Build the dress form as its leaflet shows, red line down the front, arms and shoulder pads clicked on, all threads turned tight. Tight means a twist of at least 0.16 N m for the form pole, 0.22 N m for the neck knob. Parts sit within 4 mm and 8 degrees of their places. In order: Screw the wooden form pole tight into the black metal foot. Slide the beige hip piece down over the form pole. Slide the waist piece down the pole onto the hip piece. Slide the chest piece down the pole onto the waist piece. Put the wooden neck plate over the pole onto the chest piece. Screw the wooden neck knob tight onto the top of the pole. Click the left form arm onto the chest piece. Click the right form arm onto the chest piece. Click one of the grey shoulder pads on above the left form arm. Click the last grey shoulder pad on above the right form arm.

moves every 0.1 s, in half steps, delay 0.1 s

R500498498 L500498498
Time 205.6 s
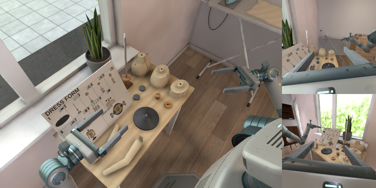C554 R604674399401507485487516598128e704710342 L483661337562507578578480440128e466728247

R500494498 L500494498
R500482498e500484502 L500482496e500484500
R500466496e500466500 L500466496e500468500
R500446496e500450502 L500446496e498450500
R500432496e502440506 L500432496e494438504
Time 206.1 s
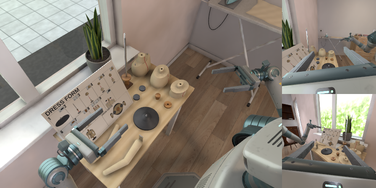C554 R604672399401507485487516598128e704708343 L483659337562507578578480440128e466726247

R500432498e502440506 L500432498e496438504
R500434498e502440506 L500434498e496438504
R500438498e500442502 L500440498e500442500
R500438496e500442500 L500440496e500442500
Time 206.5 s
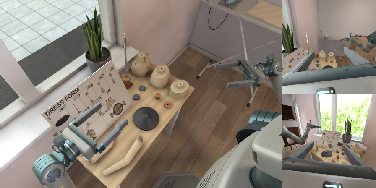C554 R604662399401507485487516598128e705699343 L483649337562507578578480440128e465717248

R500440496e500442500 L500442496e502442498
R500442496e500442500 L500442496e502444498
R500442498e500442500 L500442498e502444500
R500448498e498446498 L500448498e506448498
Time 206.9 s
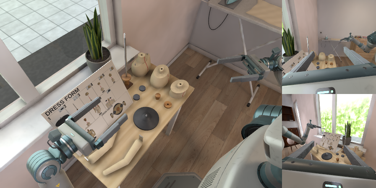C554 R604654399401507485487516598128e705690343 L483641337562507578578480440128e465707248

R500462498e498456496 L500462498e508460496
hold
hold
L500496496
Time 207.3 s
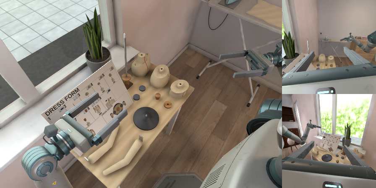C554 R604646399401507485487516598128e704682342 L483634337562507578578480440128e466700247

hold
hold
B501497501
B506487505
B512472511
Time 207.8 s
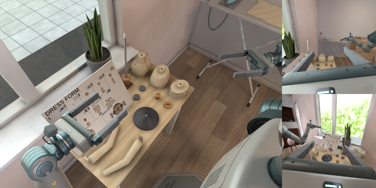C554 R604646399401507485487516598128e705682343 L483633337562507578578480440128e466700247

B518458517
R506504510 B522450520
B523448520
B521453519
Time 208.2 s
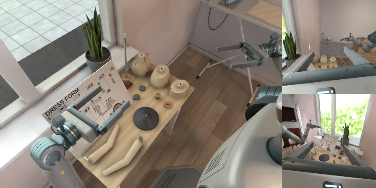C554 R604646415402507481483516597128e706682363 L485633348559507581580480444128e472700257

B516463515
B510478510
hold
hold
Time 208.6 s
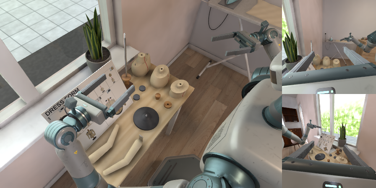C554 R603646433403507477478517596128e708682385 L487634361555507583582480447128e478700269

hold
hold
hold
hold
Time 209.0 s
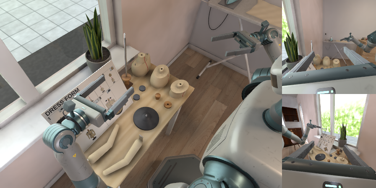C554 R602645431403507477478516596128e707682384 L486633359555507583583480447128e478700268

hold
hold
hold
hold
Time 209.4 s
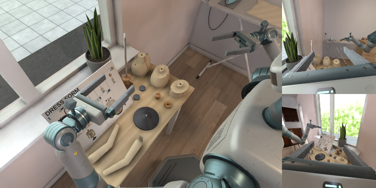C554 R603646432403507477478516596128e707682385 L487633360555507583583480447128e478700269

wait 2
R498498496
R494498496
R488500496498500500500
R482500497496498498500e491504516
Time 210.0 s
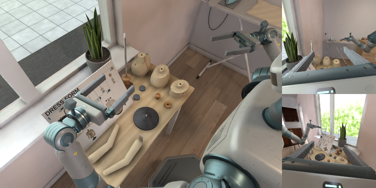C554 R602646432403507477478516596128e707682385 L487633360555507583583480447128e478700269

R476502497494498498500e487506520
R470502497494498498500e485508526
R464502497492498496500e483508527
R458502495490496496500e481508533
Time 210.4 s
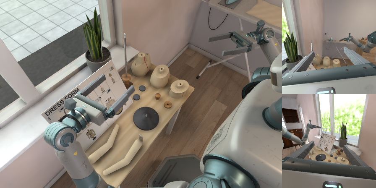C554 R598647432403507475477520595128e706683387 L487633360555507583583480447128e478700269

R452502494490496496500e477508537
R446504492488496494500e475508541
R440504492488496494500e472508545
R436502490488496494500e470508549
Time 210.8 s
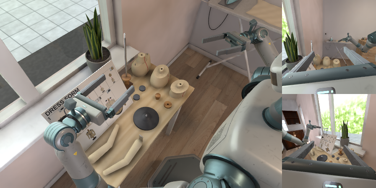C554 R591647431404509473476526593128e702684392 L487633360555507583583480447128e478700269

R432500488488496494500e468508551
R431498484488496494500e464508551
R431498484486494494500e460508553
R431498482486494494500e458508553
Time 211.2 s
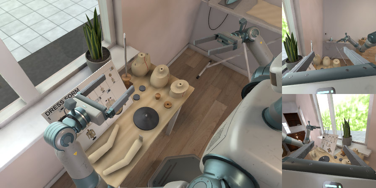C554 R580648430405510470474533591128e697686400 L487633360555507583583480447128e478700269

R431498480486492496500e454508554
R429496476488492494500e454506556
R427496475488492494500e450504556
R427494473488492494500e448502558
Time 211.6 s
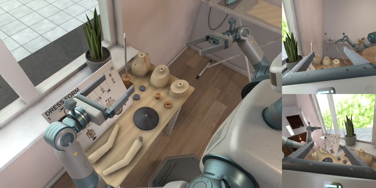C554 R569648427407511465472541587128e690687408 L487633360555507583583480447128e478700269

R427494471488492494500e446500558
R429492470490492494500e444498558
R429492468490490494500e442496558
R429492466492490494500e440494558
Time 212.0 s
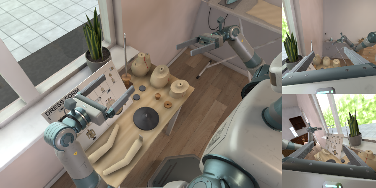C554 R557647422409512460469547583128e682687417 L487633360555507583583480447128e478700269

R431492464492490492500e438490558
R431494462494490492500e438488556
R435494462496488492500e436486556
R437496464500486494500e430488552
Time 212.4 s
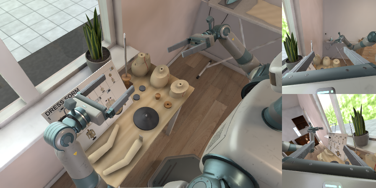C554 R546646417412514454467552579128e672686426 L487633360555507583583480447128e478700269

R441496466504482498500e424494547
R443498466508480500500e418498543
R445498464510476502500e415498541
R445498462512474502500
